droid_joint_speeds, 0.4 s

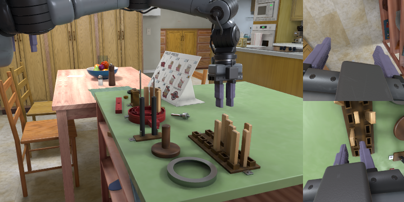R joints 106 35 99 77 70 21 -55, 222 -765 150, -10 -5 -99, -49 87 1, 27. L joints 156 7 -138 120 -29 42 -162, 386 62 298, 0 0 -100, 0 -100 0, 94. Torso joints 563. Base. Camera -613 -698 380, 94 19 -27, 20 -98 0

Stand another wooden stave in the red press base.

[-0.03, 0.05, 0.03, -0.04, -0.01, -0.02, -0.04, 0.71, 0.00, 0.00, 0.00, 0.00, 0.00, 0.00, 0.00, 0.00, 0.000, 0.000, 0.000, 0.000]
